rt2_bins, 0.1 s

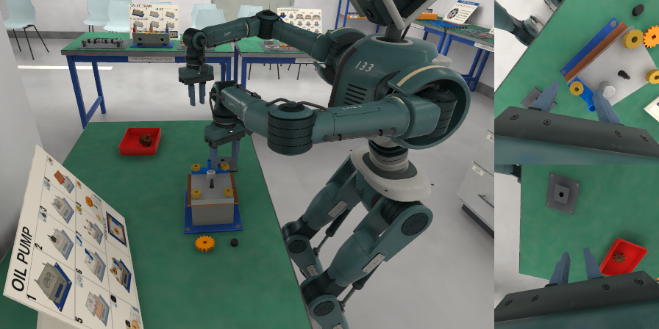R 515 -313 204, 0 0 -100, 88 47 0, 27. L 449 -20 130, 0 -1 -100, 85 53 0, 64. Base. Camera 544 818 638, -16 -84 -52, -99 16 4

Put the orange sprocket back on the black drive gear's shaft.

0 128 128 128 128 128 128 193 128 129 142 128 128 133 106 128 128 128
